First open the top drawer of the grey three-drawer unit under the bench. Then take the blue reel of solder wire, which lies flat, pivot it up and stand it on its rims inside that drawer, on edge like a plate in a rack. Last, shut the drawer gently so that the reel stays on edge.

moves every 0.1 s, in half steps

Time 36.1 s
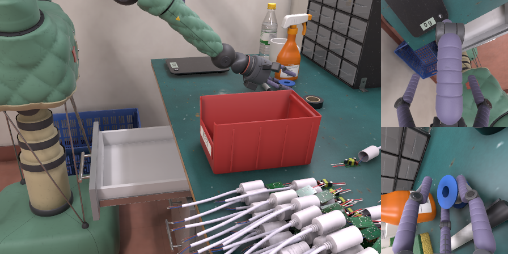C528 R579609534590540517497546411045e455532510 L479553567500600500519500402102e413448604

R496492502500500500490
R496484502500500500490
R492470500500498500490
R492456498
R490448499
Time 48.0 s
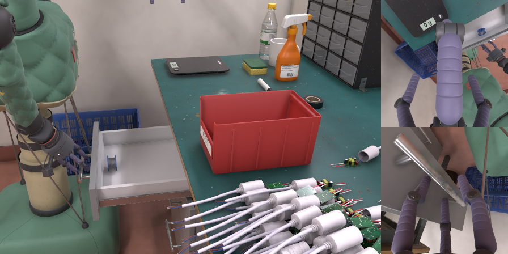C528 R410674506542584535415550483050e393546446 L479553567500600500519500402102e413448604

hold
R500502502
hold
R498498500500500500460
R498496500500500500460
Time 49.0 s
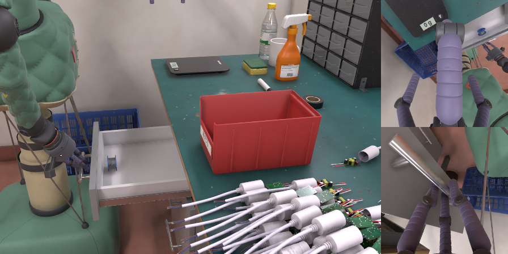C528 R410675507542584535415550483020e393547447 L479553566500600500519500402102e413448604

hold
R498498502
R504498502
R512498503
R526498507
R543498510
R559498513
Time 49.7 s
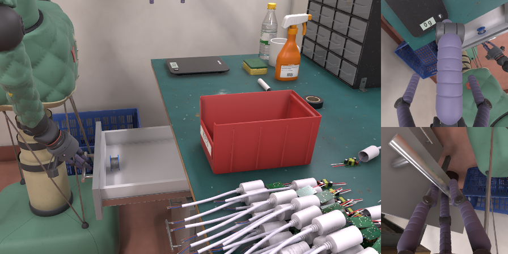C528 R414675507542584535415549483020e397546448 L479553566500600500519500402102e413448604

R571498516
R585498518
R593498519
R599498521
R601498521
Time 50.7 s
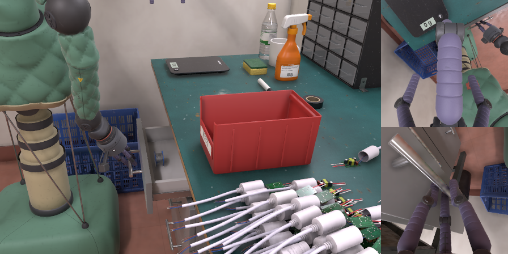C528 R452675515542584534414549483020e430541466 L479553567500600500519500402102e413448604

R599498521
R595498519
R589498518
R579498516
R571498514
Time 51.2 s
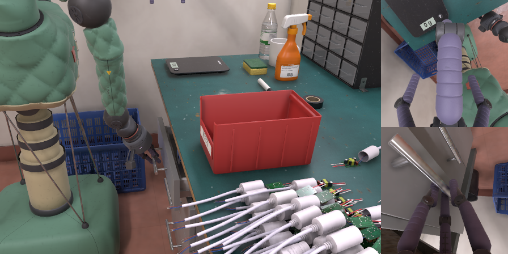C528 R471675519542584534414549483020e440540475 L479553567500600500519500402102e413448604

R559498511
R549498510
R534498506
R522498505
R506498502
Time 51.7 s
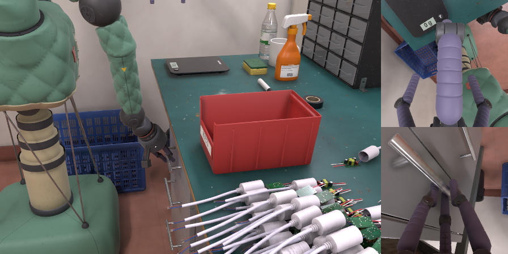C528 R481675521542584534415550483020e444540479 L479553567500600500519500402102e413448604

R506498502500500500528
hold
hold
L500498502
R498498500
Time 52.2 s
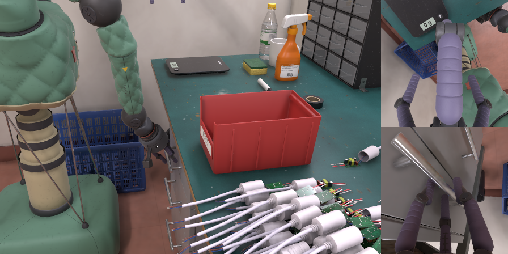C528 R483675521542584534415549483042e444540480 L479553566500600500519500402102e413448604

R496496500
hold
hold
hold
R496490498500500498500
R492482494
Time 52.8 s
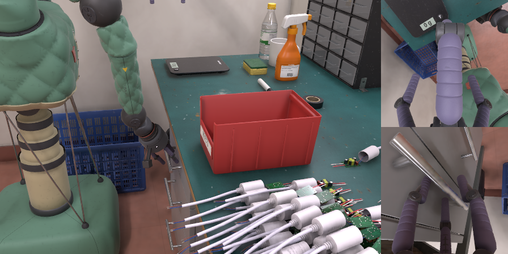C528 R482675521542584535415550483048e444540479 L479553566500600500519500402102e413448603

R481466489
R469454482
R455436472
R440426467
R432422465
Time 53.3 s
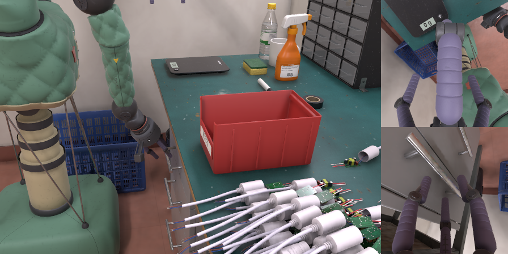C528 R476666516543584534415550483048e441530474 L479553566500600500519500402102e413448603

R430428467
R443442473
R457458482
R477476489
R488488497
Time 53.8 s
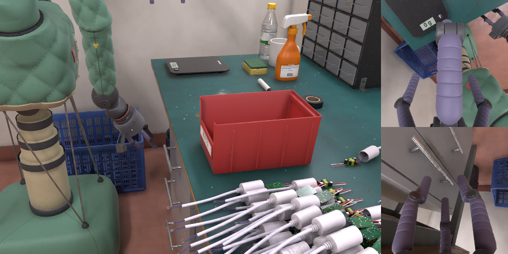C528 R465655511543584534415550483048e435520467 L479553566500600500519500402102e413448604

hold
hold
hold
hold
hold
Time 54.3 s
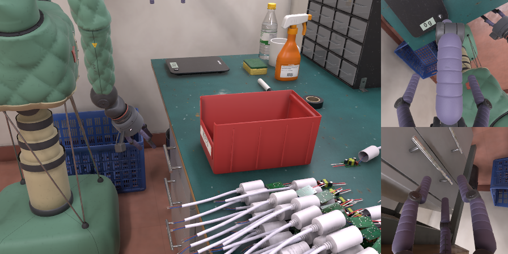C528 R464654511543584535415550483048e435519466 L479553566500600500519500402102e413448603

hold
hold
hold
hold
hold
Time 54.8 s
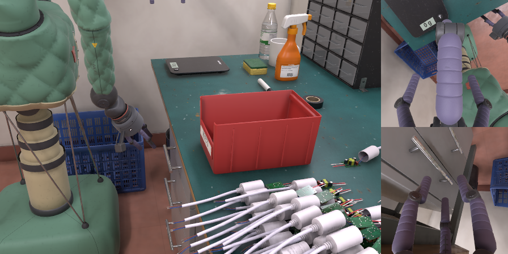C528 R464654511543584535415550483048e435519466 L479553566500600500519500402102e413448603

done
